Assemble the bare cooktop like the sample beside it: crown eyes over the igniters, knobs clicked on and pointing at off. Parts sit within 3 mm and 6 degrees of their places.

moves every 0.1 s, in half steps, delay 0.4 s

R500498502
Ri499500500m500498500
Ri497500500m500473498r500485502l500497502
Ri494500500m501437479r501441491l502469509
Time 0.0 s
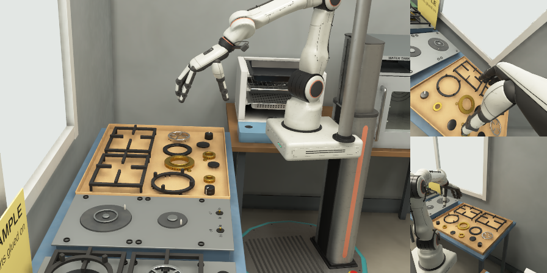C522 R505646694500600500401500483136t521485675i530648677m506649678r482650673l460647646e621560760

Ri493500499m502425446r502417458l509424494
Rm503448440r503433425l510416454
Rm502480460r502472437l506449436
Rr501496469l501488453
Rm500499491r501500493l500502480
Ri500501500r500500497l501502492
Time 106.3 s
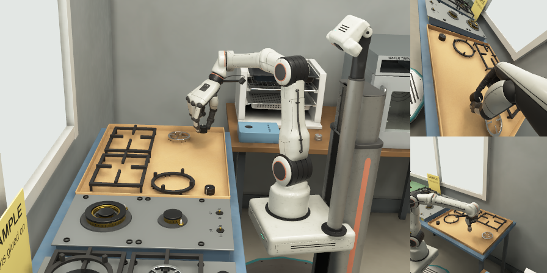C522 R506695742499600502429501430019t521539676i521593678m509564589r486561580l469559572e581615682

R501496390496470500500t500507499i500493498l500500499
R503498392496470500500t500505499i500495498m500500501l501500500
R503498392498470500500i500495499m500499502r500499501l501499501
R503498390498470498500t500505499i500496499r500499502l501499502
R503498392496470498500t501508498i501493498m500499502
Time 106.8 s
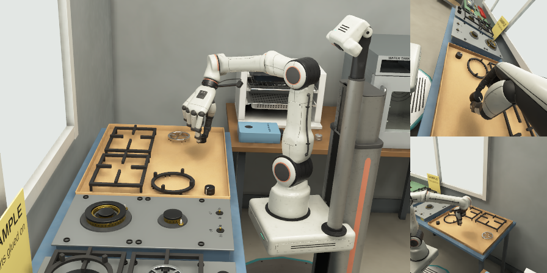C522 R505693712500600501453501412018t521540676i522593678m509564589r485561580l469560573e588614671

R505500391496470500500t501509498i502491498m500501500r500500499l501500500
R507500391496470500500m500501499r500501498
R509500391496470500500t501513497i502486497
R509500391494470500500t501515496i502484496m500500499l500501499
R509500391494472500500i502485496
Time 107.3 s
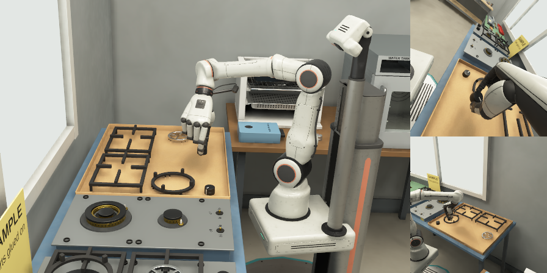C522 R506693683500600502480502402018t521539676i521594678m509563591r485560582l469558574e597615666

R511500391496472500500t501513497i501487497m500500499
R513500391496470500500t501511497i501489497
R513502391496470500500t501510498
R515502393496472500500t500509498i501491498
R517504393496472498500t501513497i502487497m500500501
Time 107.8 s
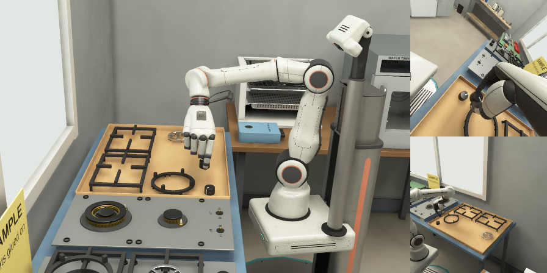C522 R508693653500600501508501400017t521540676i522593678m509564590r486561580l469559573e601615669

R519504392494472500500t503530491i505472491m500499503r500499502l501499502
R523506394494472500500t505547481i508456480
R526508404496474500500t506551478i509451477m500500501r499500500l501500500
R526512416496480500500t506551477i508451476m500501498r500501498
R524516440494486500500
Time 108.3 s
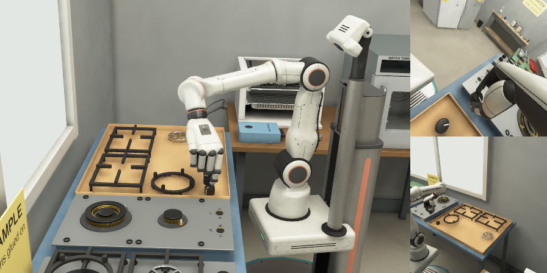C522 R512693623500600502535502407018t521539676i521593678m509564589r486561580l469559573e595615673

R518520467496492500500i510450476l500500499
R509514487
R504504498496500498500
hold
hold
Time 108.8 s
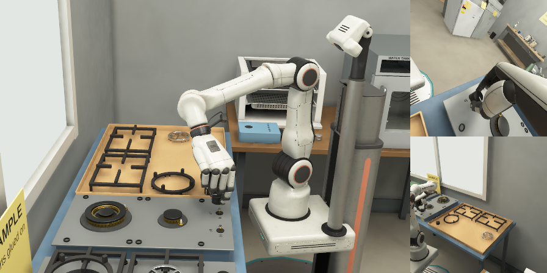C522 R518696599500600501555501416015t521542676i522593678m509564590r486561580l469559573e586614670

hold
hold
hold
R500500504
hold
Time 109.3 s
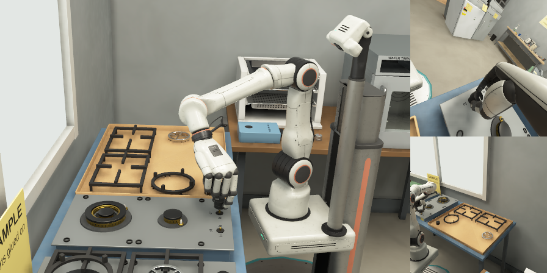C522 R520698597500600500556500417015t521542676i521593678m509564590r486561580l468559572e586614670

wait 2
R498500502
R498504504
R498508504
R500508502
R500508502
R500508502
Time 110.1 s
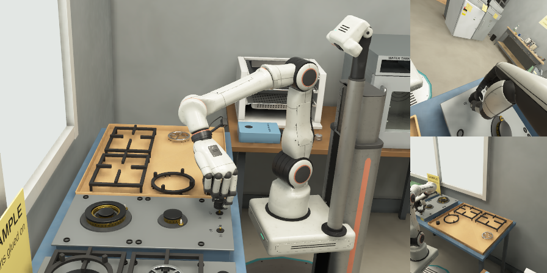C522 R519699598500600500556500417015t521542676i521593678m509564590r486561580l468559572e586614670

R500510502
R502510502
R502510502
R502514502
R500518502
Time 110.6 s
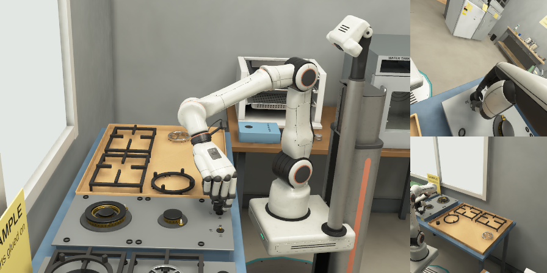C522 R519701598500600500556500417015t521542676i521593678m509564590r486561580l468559572e585615669

R500522502
R502526502
R502530502
R500534502
R500538502
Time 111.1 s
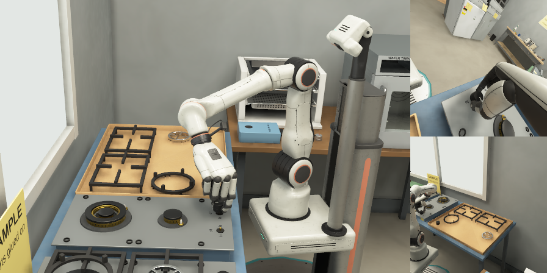C522 R519702598500600499556499417015t521542676i521593678m509564590r486561580l468559572e585614669

R502542502
R500534502
hold
R500518500
R500514498
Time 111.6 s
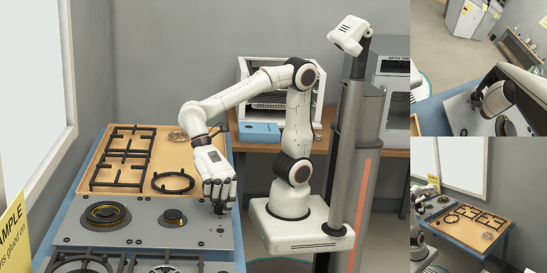C522 R520705598501600499556499417014t522543675i521594677m509564590r486561580l468559572e584614669

hold
hold
R500510500
R500504500
R500498500
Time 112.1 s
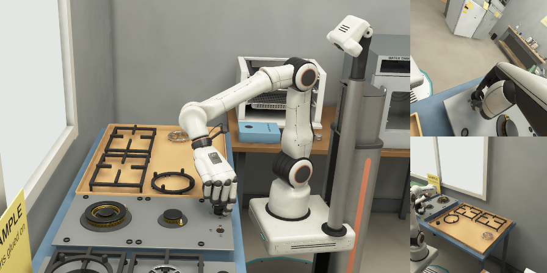C522 R519705598500600500556501417013t521545675i521595677m509564590r486561580l468559572e585615669

R500494498
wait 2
R500498502500500500500
hold
Rt506546480m500500499
hold
R500498502500500500500
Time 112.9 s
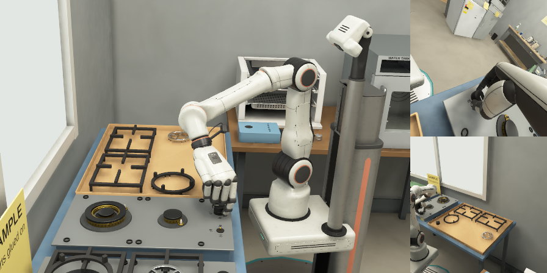C522 R519705598500600501556501417013t521545675i521596678m509564590r486561580l468559572e585615669

hold
hold
hold
Rt504533488i507460486
Rt501510497i502488497
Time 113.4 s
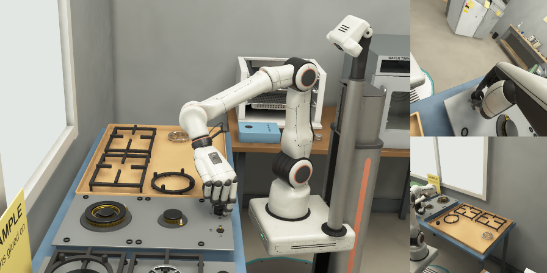C522 R519705599499600502556503417013t521546675i521596678m509564589r486561580l468559572e585615669

Rt500499500i500501500
Ri500501500
Rt500499500i500501500
Rt500498500i500501500
Rt500492500i500504499m500499503r500499502l500499502
Rt500489501i500504499m500499508l501498505
Rt500492501i500502500m500499508r500497508l502496506
Rt500497501i500499500m500500509r500498506l501498507
Ri500496500m499500508
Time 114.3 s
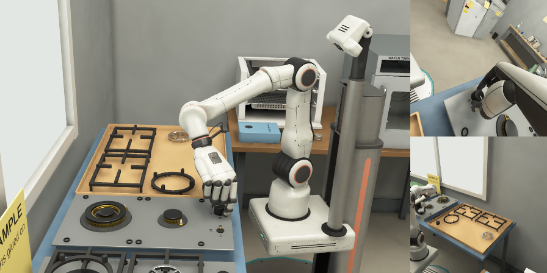C522 R519704599499600502556502417020t521541675i521601678m509564589r486560580l468559573e585615669

Rm499500503r500500503l500501504
R500494502m500500503r500500503l501500503
R500476500496500498500m500500503r500500503
R500458504496502498500t500498500i500501500r500500503l501500502
R497460522498506500500r500500503
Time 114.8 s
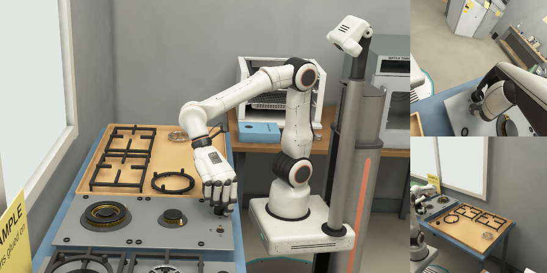C522 R519704599499600502556502417027t521533676i521601678m509562602r486558588l469556581e585615669

R495470546500508500500m500500501r500499502
R493482575500512500500
R490490593500516500500
R489496601502518500500
R489502605504520498500
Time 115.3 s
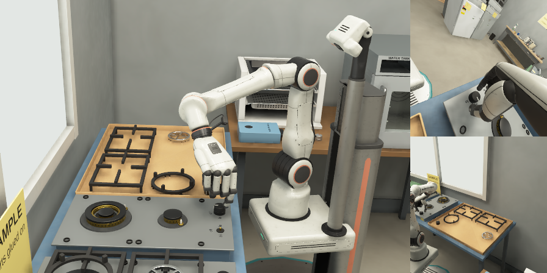C522 R519697601500600499554500416029t521532676i521602678m509562605r486558593l470556585e587614671

R491508605504520498500
R489514605504518500500
R489524599504516500500
R492538589504514500500
R494558563504510500500
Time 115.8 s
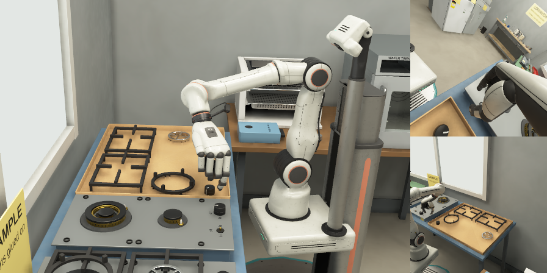C522 R516695627500600498539498408029t521531676i521602678m509562605r486557594l470556585e598615673

R496568534506506498500
R497558514
R500542504
R502520500
R500504500500500502500
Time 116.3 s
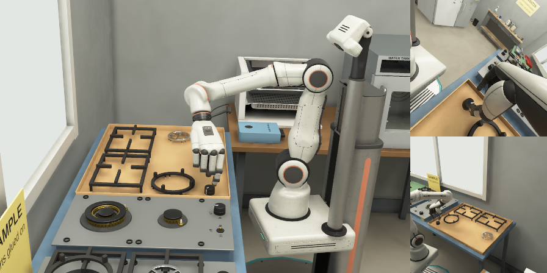C522 R514706649500600498526498404029t521531676i521602678m509562605r486557594l470556585e600615670

hold
R500500502
hold
hold
R500502502
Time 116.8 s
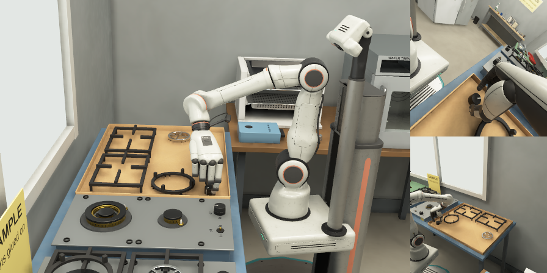C522 R514713650500600500526500403029t521531676i521602678m509562605r486557594l470556585e596615670

R496508506500502500500
R496512506
R498512502500502500500
hold
R500502502
Rt500501500
Rt500505500i500496500
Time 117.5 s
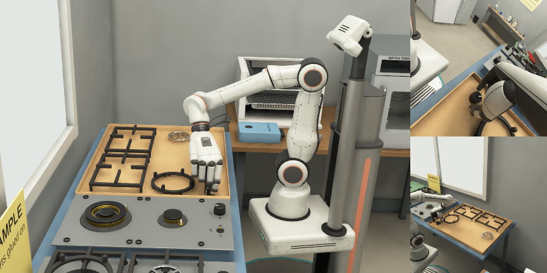C522 R514715651500600500525500403029t521531676i521602678m509562605r486557594l470556585e595615670

R500498500
Rt500504500i500496500
Rt500504500i500496500
Ri500496500
Rt500499500i500499500
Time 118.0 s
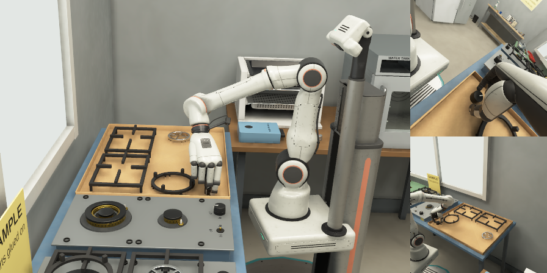C522 R513716651500600500525500403027t521533676i521601678m509562605r486557594l470556585e595615670

Rt501512497i501487497m500500498r500501498l500500498
Rt503528492i504472492m500500495r500500496l500500496
Rt504541485i506461485r500500496l501500496
Rt504538486i506464486m500500495r500500496l501501496
Rt504535488i506467488m500500496r500500496l501501496
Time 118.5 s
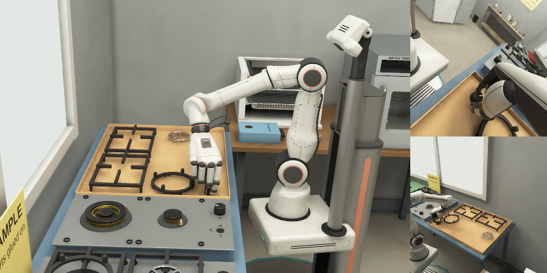C522 R513716651500600500525500403017t521539676i522594678m509562605r486557593l470556585e595615670

Rt503528491i504472491m500500496r500501496
Rt503523494i501477493m500500496r500501496l500501497
Rt503518495i501482495m500500496r499501496l500501497
Rt503512497i501488497m500500496r499501496l500501497
R500486500t502508498i500492498m500500496r499501497l500501497
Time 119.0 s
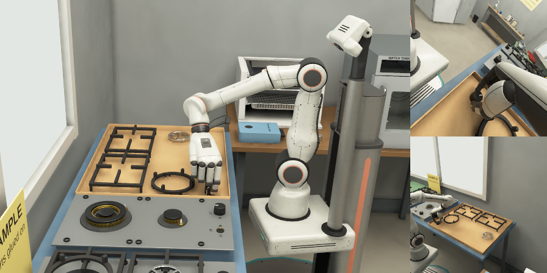C522 R513716651500600500525500403014t521542676i524593678m509562597r486557587l470557578e595615670

R500464500t501505499i499494499m500501497r500502498l500501497
R495444490500502500500i500495499m500502498
R488430473500504500500t501507498i501493498r500502499
R480432447500510500500t500506499i501494499
R479446421500520498500
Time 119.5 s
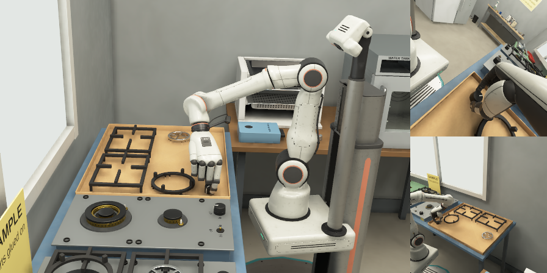C522 R513714651500600500525500403016t522540676i522594678m509562591r486559581l469559574e596615670

R482464405498526498500t501510498i502490498m500500501l501500501
R487476397498528502500t501512497i502487496
R495484394498532502500t501509498i501490497m500500499
R499488392496534502500t501507498i501493498m500500499
R503492394494534502500t501510498i501491498
